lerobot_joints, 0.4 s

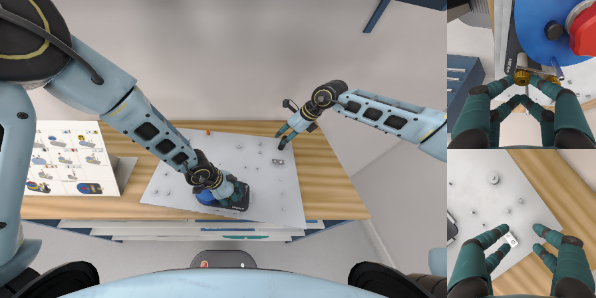R joints 94 57 -100 94 -85 67 -99, 552 -250 143, 20 21 -96, 70 -71 0, 37, tips 19 -27 131, 19 27 131, -19 27 131, -19 -27 131. L joints 133 -3 -146 126 -37 -4 67, 329 -40 85, 5 -48 -88, 99 11 0, 18, tips 19 18 130, 19 -16 131, -19 -6 130, -19 3 131. Torso joints 753. Base. Head 0 52. Camera 130 -2 586, 62 0 -78, 0 -100 0
{"right_j1.pos": 94.3, "right_j2.pos": 56.9, "right_j3.pos": -99.9, "right_j4.pos": 93.6, "right_j5.pos": -85.2, "right_j6.pos": 66.7, "right_j7.pos": -99.1, "right_grip.pos": 33, "right_thumb_x.pos": 18.7, "right_thumb_y.pos": -26.6, "right_thumb_z.pos": 130.8, "right_index_x.pos": 18.6, "right_index_y.pos": 26.9, "right_index_z.pos": 130.8, "right_middle_x.pos": -18.6, "right_middle_y.pos": 26.8, "right_middle_z.pos": 130.8, "right_ring_x.pos": -18.6, "right_ring_y.pos": -26.8, "right_ring_z.pos": 131.1, "left_j1.pos": 133.2, "left_j2.pos": -3.5, "left_j3.pos": -146.0, "left_j4.pos": 125.8, "left_j5.pos": -36.6, "left_j6.pos": -4.4, "left_j7.pos": 67.0, "left_grip.pos": 16, "left_thumb_x.pos": 19.0, "left_thumb_y.pos": 18.1, "left_thumb_z.pos": 129.8, "left_index_x.pos": 18.6, "left_index_y.pos": -15.9, "left_index_z.pos": 130.9, "left_middle_x.pos": -18.6, "left_middle_y.pos": -6.1, "left_middle_z.pos": 130.5, "left_ring_x.pos": -18.6, "left_ring_y.pos": 2.9, "left_ring_z.pos": 130.7, "t1.pos": 752.5, "forward.pos": 0.0, "left.pos": 0.0, "turn_left.pos": 0.0, "pan.pos": 0.1, "tilt.pos": 51.5}

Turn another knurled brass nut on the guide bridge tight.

{"right_j1.pos": 94.3, "right_j2.pos": 56.9, "right_j3.pos": -99.9, "right_j4.pos": 93.6, "right_j5.pos": -85.2, "right_j6.pos": 66.7, "right_j7.pos": -99.2, "right_grip.pos": 33, "right_thumb_x.pos": 18.7, "right_thumb_y.pos": -26.7, "right_thumb_z.pos": 130.8, "right_index_x.pos": 18.6, "right_index_y.pos": 27.0, "right_index_z.pos": 130.8, "right_middle_x.pos": -18.6, "right_middle_y.pos": 27.5, "right_middle_z.pos": 131.6, "right_ring_x.pos": -18.6, "right_ring_y.pos": -26.6, "right_ring_z.pos": 131.1, "left_j1.pos": 127.8, "left_j2.pos": 3.7, "left_j3.pos": -143.4, "left_j4.pos": 123.2, "left_j5.pos": -44.0, "left_j6.pos": 4.2, "left_j7.pos": 59.7, "left_grip.pos": 3, "left_thumb_x.pos": 18.6, "left_thumb_y.pos": -11.6, "left_thumb_z.pos": 112.9, "left_index_x.pos": 18.6, "left_index_y.pos": 27.8, "left_index_z.pos": 96.9, "left_middle_x.pos": -18.6, "left_middle_y.pos": 34.0, "left_middle_z.pos": 94.2, "left_ring_x.pos": -18.6, "left_ring_y.pos": -37.8, "left_ring_z.pos": 92.9, "t1.pos": 752.6, "forward.pos": 0.0, "left.pos": 0.0, "turn_left.pos": 0.0, "pan.pos": 0.1, "tilt.pos": 51.5}
